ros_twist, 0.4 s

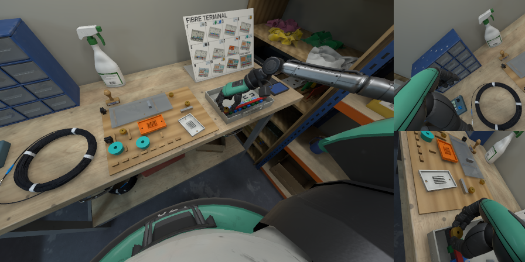R 440 -275 956, -1 0 -100, 55 84 -1, 17, tips 15 32 124, 24 61 125, 6 65 125, -10 40 63, -21 39 57. L 361 378 1302, 0 -1 -100, -99 -16 0, 96, tips 15 12 123, 21 -106 124, 4 -106 125, -13 -107 122, -28 -104 102. Base. Head -18 52. Camera 94 -22 1364, 54 -19 -82, -30 -95 2

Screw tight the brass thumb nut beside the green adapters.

right_twist: {linear: {x: -0.002, y: 0.004, z: -0.002}, angular: {x: 0.00, y: 0.02, z: -1.49}}
right_gripper: {position: 0.002}
right_thumb: {thumb_x: 0.000, thumb_y: -0.006, thumb_z: 0.002}
right_index: {index_x: 0.000, index_y: 0.002, index_z: 0.002}
right_middle: {middle_x: 0.001, middle_y: 0.007, middle_z: 0.003}
right_ring: {ring_x: 0.000, ring_y: 0.001, ring_z: -0.007}
right_little: {little_x: -0.001, little_y: 0.001, little_z: -0.007}
left_twist: {linear: {x: 0.000, y: 0.000, z: 0.000}, angular: {x: 0.00, y: 0.00, z: 0.00}}
left_gripper: {position: 0.096}
left_thumb: {thumb_x: 0.000, thumb_y: 0.000, thumb_z: 0.000}
left_index: {index_x: 0.000, index_y: 0.000, index_z: 0.000}
left_middle: {middle_x: 0.000, middle_y: 0.000, middle_z: 0.000}
left_ring: {ring_x: 0.000, ring_y: 0.000, ring_z: 0.000}
left_little: {little_x: 0.000, little_y: 0.000, little_z: 0.000}
cmd_vel: {linear: {x: 0.000, y: 0.000}, angular: {z: 0.000}}
head: {pan: 0.00, tilt: 0.00}
